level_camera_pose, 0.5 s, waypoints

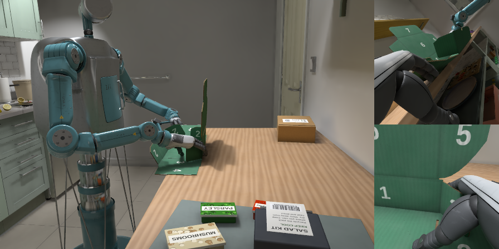R 11 355 1096, 35 74 58, 93 -18 -32, 84, tips 17 -3 125, 21 96 125, 4 96 125. L -62 392 1524, 19 76 -62, -22 65 72, 80, tips 16 1 124, 21 -94 125, 4 -94 125. Base. Camera 1230, -1 21 98, 100 4 0
R503589524535574558593482468084t500500500i500500500m500500500 L485598631519576438478565572080t500500500i500500500m500500500 B500500500

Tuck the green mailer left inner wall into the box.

R502592524536574556592480467085t486498497i500499500 L486577621510581442486559580080i500500501m500499500
